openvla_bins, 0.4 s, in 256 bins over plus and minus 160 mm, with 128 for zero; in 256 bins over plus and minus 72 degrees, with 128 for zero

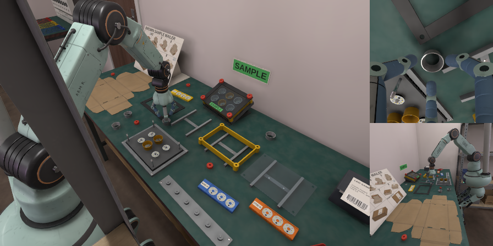R -97 -35 1038, 4 75 66, 95 18 -27, 49, tips 0 -33 147, 28 16 147, -28 16 146. Base. Camera 694, -4 -76 -65

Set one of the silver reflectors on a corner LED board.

129 144 140 128 128 128 89 128 128 128 128 128 128 128 128 128 128 128 128
